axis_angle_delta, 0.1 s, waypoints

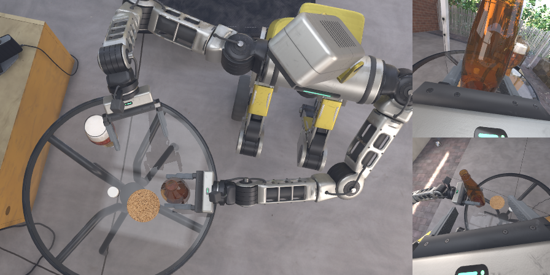R 337 -411 1035, 67 36 -65, 48 -88 0, 110. L 435 -330 854, 17 -98 -9, -99 -17 -1, 68. Camera 527 -203 2178, -19 -4 -98, -21 98 0

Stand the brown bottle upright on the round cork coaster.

right position: 3.0 4.0 0.9; rotation: -0.47 0.88 0.00 3.6
left position: 0.0 0.1 0.1; rotation: -0.20 -0.97 0.14 0.2; gripper: 6.4
